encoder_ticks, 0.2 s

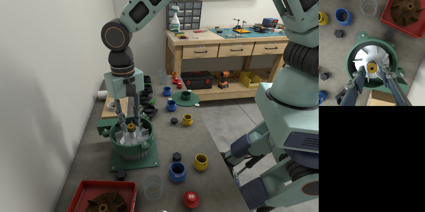R joints -21 38 -6 92 5 50 54, 547 153 140, 0 1 -100, 66 75 1, 37. Torso joints 377. Base. Camera 356 551 505, 18 -80 -57, -98 -21 -2
1813,2477,1980,3094,2107,2622,2658,37,377,0,0,2048

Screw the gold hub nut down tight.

1814,2479,1981,3091,2106,2626,2652,37,377,0,0,2048
